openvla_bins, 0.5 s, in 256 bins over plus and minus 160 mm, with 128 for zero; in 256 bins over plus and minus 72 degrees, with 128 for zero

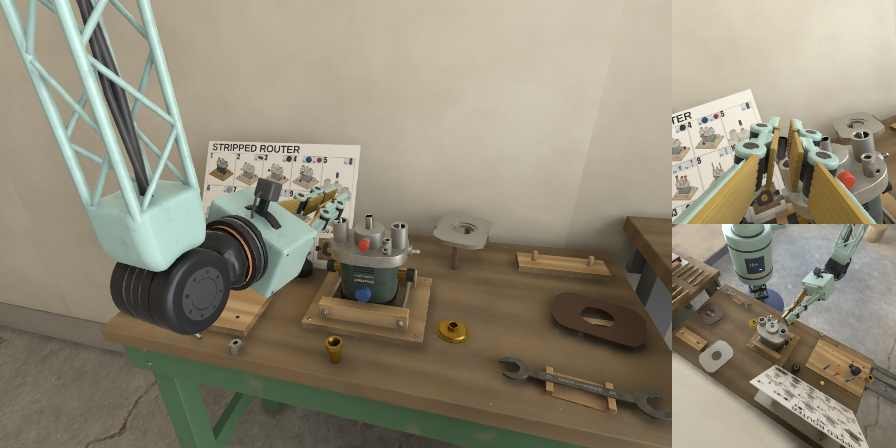R -7 -41 672, 47 -30 83, 80 54 -26, 10. Base. Camera 1276, -6 -89 -45

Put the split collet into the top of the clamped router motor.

169 123 129 122 129 86 0 128 128 128
